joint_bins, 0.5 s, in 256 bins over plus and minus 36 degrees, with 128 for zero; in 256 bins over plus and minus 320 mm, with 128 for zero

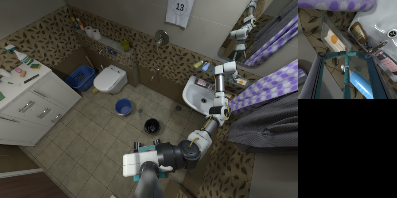R joints 60 55 -35 52 22 -81 -76, 591 -867 1094, 13 -64 -76, 52 69 -49, 0, tips 0 -11 199, 3 3 199, -4 1 199. Torso joints 442. Base. Head -7 63. Camera 44 -20 1947, 45 -5 -89, -11 -99 -1

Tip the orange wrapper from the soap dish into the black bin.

127 129 128 128 129 129 127 70 128 132 126 123 125 124 133 125 124 128 128 128 128 128 128
